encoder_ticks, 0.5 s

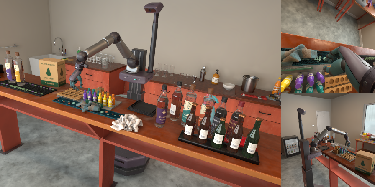R joints 16 49 0 63 -5 52 18, 668 -167 143, -29 17 -94, 81 -48 -34, 17, tips 15 31 125, 23 62 126, 6 62 126, -10 40 66, -21 39 59. Torso joints 858. Base. Camera 1827 760 674, -88 -32 -35, -37 92 9
2226,2602,2044,2761,1988,2642,2247,17,15,31,125,23,62,126,6,62,126,-10,40,66,-21,39,59,858,0,0,2048

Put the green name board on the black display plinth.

2169,2594,2025,2782,1980,2636,2323,17,15,31,125,23,62,125,6,63,126,-10,40,66,-21,39,59,858,0,0,2048
